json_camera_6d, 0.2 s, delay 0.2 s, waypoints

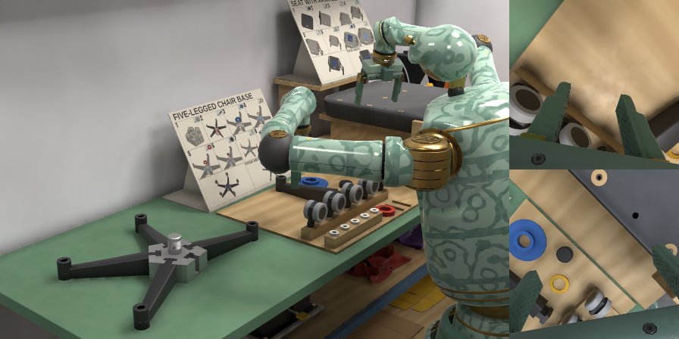R 365 -212 2125, -7 85 52, 95 -9 29, 110. L 109 30 1880, -1 95 31, 15 -31 94, 47. Base. Camera 758, 0 -95 -32
{"right": {"position": [0.365, -0.212, 2.125], "rotation": [-0.293, -0.518, 0.804, 0.953, -0.094, 0.287], "gripper": 0.110}, "left": {"position": [0.109, 0.030, 1.880], "rotation": [-0.988, -0.057, 0.144, 0.155, -0.308, 0.939], "gripper": 0.047}, "base": [0.000, 0.000, 0.000]}

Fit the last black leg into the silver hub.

{"right": {"position": [0.365, -0.212, 2.125], "rotation": [-0.297, -0.516, 0.803, 0.952, -0.097, 0.289], "gripper": 0.110}, "left": {"position": [0.151, 0.016, 1.924], "rotation": [-0.934, -0.124, 0.335, 0.357, -0.298, 0.885], "gripper": 0.047}, "base": [0.000, -0.001, 0.001]}
